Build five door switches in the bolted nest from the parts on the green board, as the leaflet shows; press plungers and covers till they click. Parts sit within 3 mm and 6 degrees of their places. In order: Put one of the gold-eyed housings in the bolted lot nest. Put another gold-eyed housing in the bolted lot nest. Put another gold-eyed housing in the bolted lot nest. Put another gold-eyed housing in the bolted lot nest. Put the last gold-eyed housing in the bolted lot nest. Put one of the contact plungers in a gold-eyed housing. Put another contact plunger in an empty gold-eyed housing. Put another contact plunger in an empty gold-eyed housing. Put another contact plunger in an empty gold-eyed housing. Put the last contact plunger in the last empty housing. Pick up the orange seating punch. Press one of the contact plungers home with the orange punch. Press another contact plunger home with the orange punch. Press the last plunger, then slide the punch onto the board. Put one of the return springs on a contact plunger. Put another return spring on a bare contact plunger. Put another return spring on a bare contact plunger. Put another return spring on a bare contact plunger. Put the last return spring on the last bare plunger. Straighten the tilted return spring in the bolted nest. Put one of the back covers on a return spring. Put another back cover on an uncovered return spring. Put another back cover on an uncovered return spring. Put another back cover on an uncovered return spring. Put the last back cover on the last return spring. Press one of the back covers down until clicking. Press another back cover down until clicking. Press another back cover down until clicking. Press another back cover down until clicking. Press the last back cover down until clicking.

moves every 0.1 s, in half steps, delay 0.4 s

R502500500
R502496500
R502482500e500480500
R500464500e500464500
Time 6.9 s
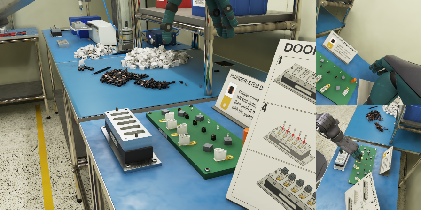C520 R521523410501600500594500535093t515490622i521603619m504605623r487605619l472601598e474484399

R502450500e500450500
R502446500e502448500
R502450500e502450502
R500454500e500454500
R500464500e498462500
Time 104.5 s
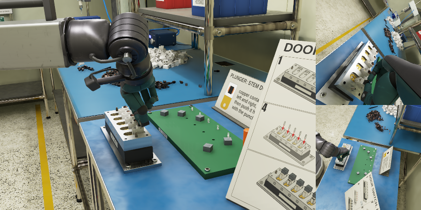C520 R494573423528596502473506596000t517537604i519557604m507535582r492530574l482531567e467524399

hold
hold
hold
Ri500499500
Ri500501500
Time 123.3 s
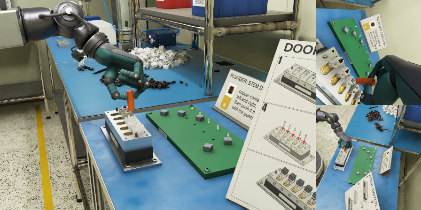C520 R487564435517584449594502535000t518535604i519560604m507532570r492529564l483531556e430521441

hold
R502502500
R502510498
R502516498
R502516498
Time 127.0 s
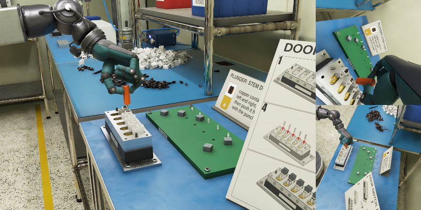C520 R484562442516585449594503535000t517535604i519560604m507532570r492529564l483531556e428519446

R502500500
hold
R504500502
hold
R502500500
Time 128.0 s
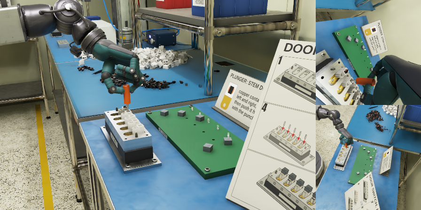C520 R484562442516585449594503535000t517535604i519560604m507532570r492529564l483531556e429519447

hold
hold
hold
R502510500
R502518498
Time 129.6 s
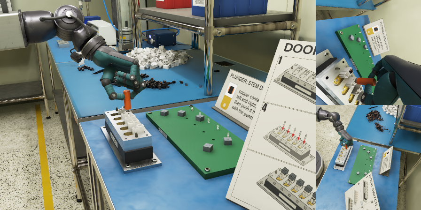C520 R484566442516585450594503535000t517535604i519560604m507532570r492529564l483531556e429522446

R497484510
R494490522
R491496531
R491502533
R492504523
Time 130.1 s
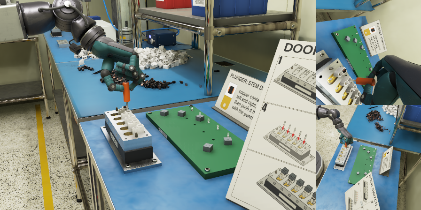C520 R484560442516585449594503535000t517535604i519560604m507532570r492529564l483531556e428518446

R497506514
R499506506
hold
hold
hold
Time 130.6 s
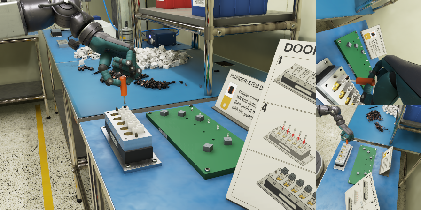C520 R482559449516585449594503535000t517535604i519560604m507532570r492529564l483531556e426517452

hold
hold
R502500498
hold
hold
R502500498
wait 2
R502506500500500498500
R502512500
R502514500500500498500
R504510500
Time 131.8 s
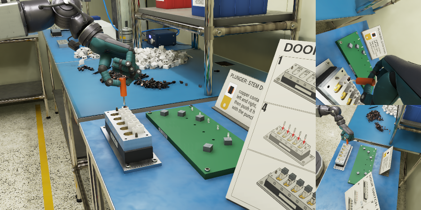C520 R482560449516585449594503535000t517535604i519560604m507532570r492529564l483531556e426517452

R504506498
R504502496t501512492i503486491
R496500498
R492500503
R497500506
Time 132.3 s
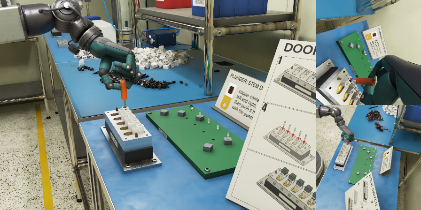C520 R482562450517584449594502535000t517535604i519560604m507532570r492529564l483531556e426519453

R506502505
R505502494
R499500488
R499500494
R502500502
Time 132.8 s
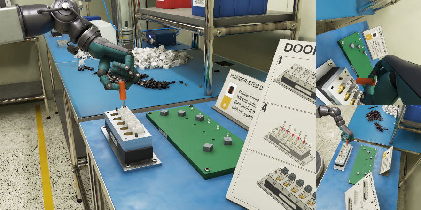C520 R481562450518584449594501535000t517535604i519560604m507532570r492529564l483531556e425520453

R504500504
hold
hold
hold
R502506498
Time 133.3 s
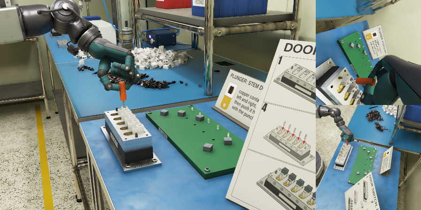C520 R481562449518584449594501535000t517535604i519560604m507532570r492529564l483531556e425520452

R502512498
R502512498
R502510500
R502506500
hold
hold
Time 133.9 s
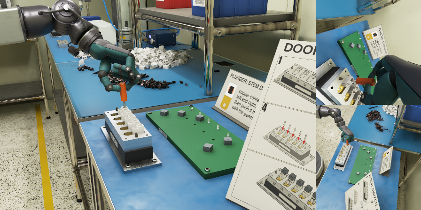C520 R482563449517584449594502535000t517535604i519560604m507532570r492529564l483531556e426521452

hold
R502510498
R502518498t500512492
R502516498
R502516498
hold
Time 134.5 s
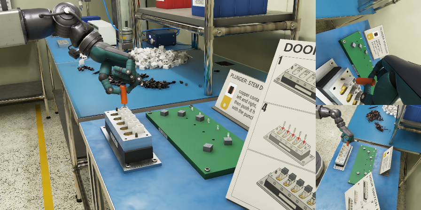C520 R482565450517584449594502535000t517535604i519560604m507532570r492529564l483531556e426522452

hold
hold
R502496496
R502480496
R502468498498500500500
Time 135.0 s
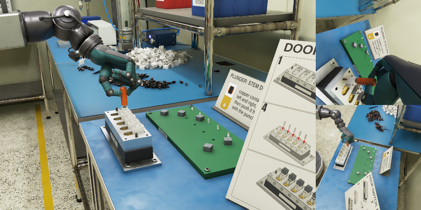C520 R482566450518585450594501535000t515536603i519560603m507532570r492529564l483531556e426523452

R506462497
R534476481
R566492464
R587502454502500502500
R593504449
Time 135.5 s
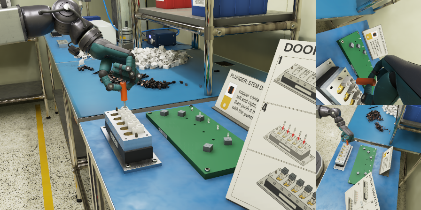C520 R482562449518584449594502535000t516535604i519560603m507532570r492529564l483531556e426520452

R595508449502500502500
R595514449
R593520449502500502500
R593524449
R591526450502500500500
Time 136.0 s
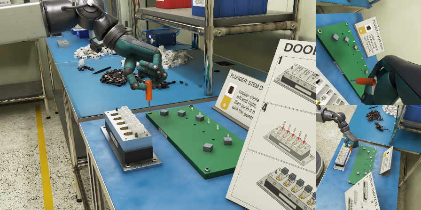C520 R500560439516585450594503535000t516535604i519560603m507532570r492529564l483531556e441517446

R591526450502500500500
R591526450502500502500
R591526450
R589526452502500500500
R583526456502498500500
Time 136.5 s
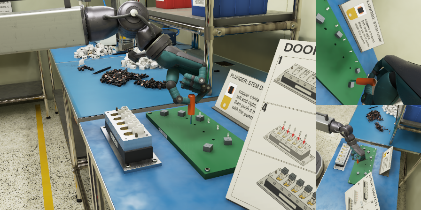C520 R524565426514586451594504534000t516535604i519560603m507532570r492529564l483531556e466521435

R563528468
R540528478
R519518492
R506506497500500500500
R500500500
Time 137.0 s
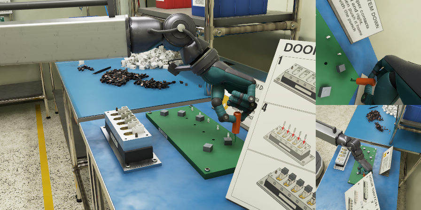C520 R546572414512587452594506535000t516535604i519560603m507532570r492529564l483531556e489525425

Ri503486493
hold
hold
hold
R500498502
hold
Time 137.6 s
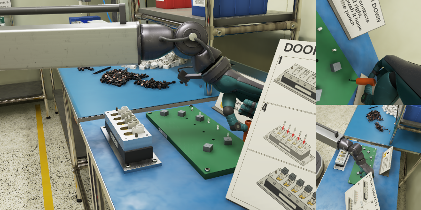C520 R550575412512587452594506535000t516535604i519560604m507532570r492529564l483531556e494529422

hold
hold
R504506496507500507500
R509512495515500513500
R509512495513502511500
R506508497507500507500
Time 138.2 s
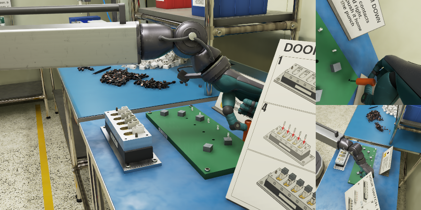C520 R550575413512587452594506535000t516535604i519560604m507532570r492529564l483531556e494529422

R504504498
R504502496
hold
R504500498
R502500498498500498500
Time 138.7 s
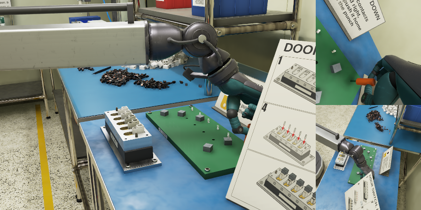C520 R551577412506591459593510535000t515535604i519560604m507532570r492529564l483531556e499528419

R500500500495502493500
R493500505489502485500
R487502509486500481500
R487504509488500483500
R493508505493500489500
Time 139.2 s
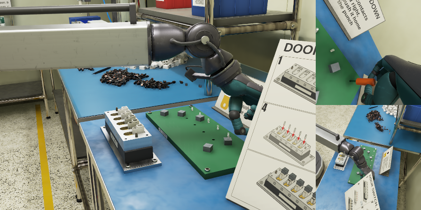C520 R552578411506591459593510535000t515535604i519560604m507532570r492529564l483531556e500528418

R498506502497500494500
Rt503513491
hold
hold
R500504500t503517488i504482488
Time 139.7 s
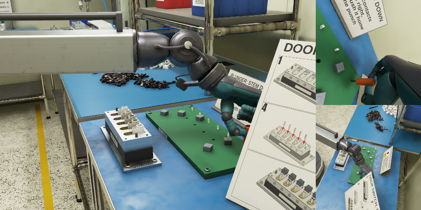C520 R550578413517586451594501534000t515535604i519560604m507532570r492529564l483531556e492533423

R500508500t502514491i503486491
Rt501505497i501495497r500500499
Rt500499500i500501500r500500499
Rr499500500
Rt500499500i500501500r499500500
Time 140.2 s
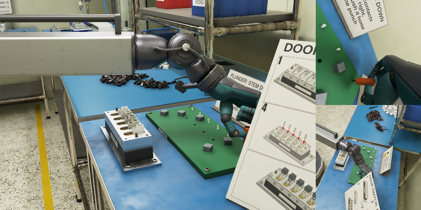C520 R550579413518585451594500534000t516535604i519560604m507532570r492529564l483531556e491534423

Rt500499500r500500499
Rt500496501i499502500m500500501r501500500l500500501
Rt500493500i499506500m500501506r500500503l500499504
Rt501494499m500501510l500499507
Rt501498499i500503500m500502511r499501509l500499508
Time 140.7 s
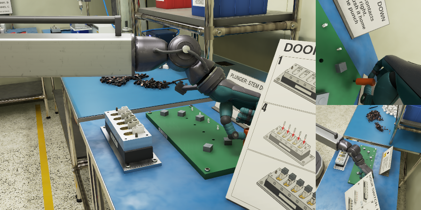C520 R550579413518585451594500534000t516534604i519562605m507532570r492529565l483531556e491535423

Rl500501508
Ri500499500m499503505r500502506l500501506
R500496500m500501503r500501503l500501504
R500490500m500501503r500501502
R500484500m500501503r500501502l500501502
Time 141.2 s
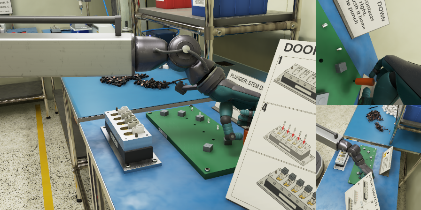C520 R550579413518585451594500534009t517527604i518568605m507533579r492529570l483530562e491535423

R502472500l500501502
R499464506t500501500i500498500l500501502
R488474537502500502500t500505500i500495499
R477490572504500502500
R469500593506500503500l500500501
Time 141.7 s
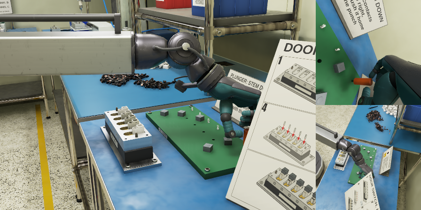C520 R550578413518585451594500534009t517528604i518567605m507536585r492531577l482531568e491533423

R466504603508500503500t500499499i500499499
R466508605510500503500t501503498i501494497m500499498r500499497l500500499
R466512605512500503500t500500501i500499500m500500501r500500499l500500501
R466516605512500505500t500501500i500498500m500500501l500500501
R466520605510500505500t500500501i500502502
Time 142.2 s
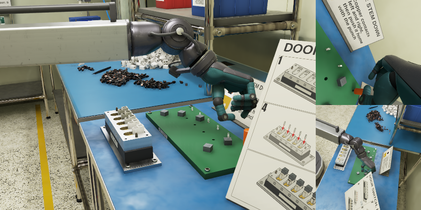C520 R546573425517586453594500534002t517533604i518563604m506536586r492532578l482532570e488528433

R466520605510500503500
R466520605512500503500
R468520601510498505500
R471520596508498505500
R475520576506500503500
